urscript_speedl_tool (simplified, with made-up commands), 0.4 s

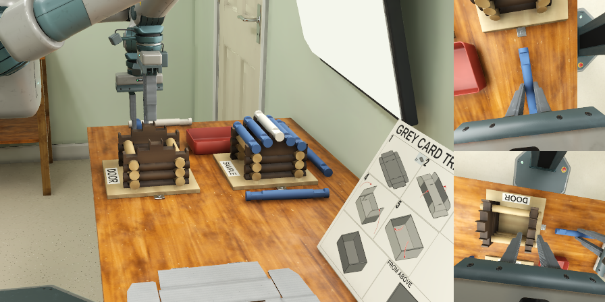R -186 470 1625, 0 100 0, -23 0 97, 40. L -239 577 1825, 1 100 -1, -97 0 -23, 23. Base. Camera 620, 1 33 94, 100 -2 0

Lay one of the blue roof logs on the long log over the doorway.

right: speedl(in_tool([-0.146, -0.167, 0.023, 0.00, 0.01, 0.05]), a=5)
right: rq_move(175)
left: speedl(in_tool([0.168, 0.041, -0.202, 0.02, 0.16, -0.03]), a=5)
left: rq_move(255)
set_base([0.000, 0.000, 0.000])
